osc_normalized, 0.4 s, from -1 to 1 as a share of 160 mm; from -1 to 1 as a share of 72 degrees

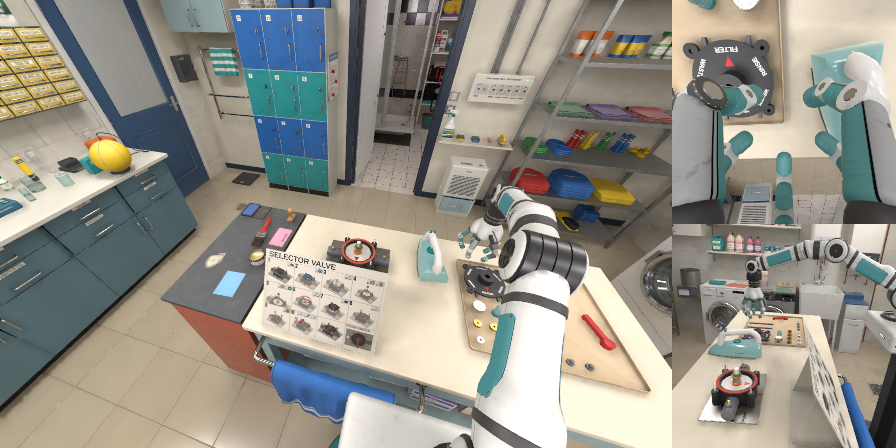R 750 -152 188, -1 1 -100, 83 56 -1, 70, tips 0 -44 147, 40 -13 146, 25 34 146, -25 34 146, -40 -13 146. Base. Head 15 41. Camera 25 208 861, 72 19 -66, 26 -97 0

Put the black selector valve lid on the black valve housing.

[0.010, -0.473, -0.156, -0.003, -0.001, -0.007, 0.11, 0.000, 0.000, 0.000, 0.000, 0.000, 0.000, 0.000, 0.000, 0.000, 0.000, 0.000, 0.000, 0.000, 0.000, 0.000, 0.000, 0.000, 0.000, 0.000, 0.000]
